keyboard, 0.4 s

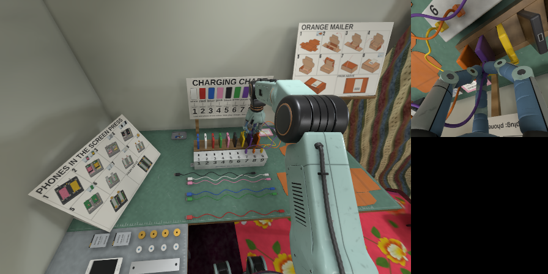R 261 540 582, 14 99 1, -50 6 86, 1, tips 0 -3 146, 14 8 144, -3 6 147. Base. Camera 695, 0 71 71, 100 0 0

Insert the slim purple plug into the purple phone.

> f2 s1 e6 z28
